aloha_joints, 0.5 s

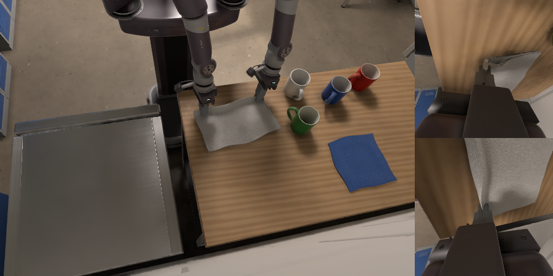R joints -39 32 44 89 -67 10 6, 390 36 54, 25 0 -97, 96 16 25, 2. L joints 26 0 87 78 78 18 -9, 364 264 54, 29 -19 -94, 96 7 29, 3. Torso joints 810. Camera 875 -118 987, -37 14 -92, 20 98 7
[0.456, 0.001, 1.511, 1.368, 1.355, 0.311, -0.156, 0.03, -0.684, 0.558, 0.768, 1.545, -1.175, 0.171, 0.109, 0.03, 0.810]

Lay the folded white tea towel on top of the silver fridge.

[0.456, 0.008, 1.501, 1.370, 1.349, 0.311, -0.149, 0.05, -0.683, 0.561, 0.763, 1.549, -1.173, 0.170, 0.105, 0.00, 0.809]
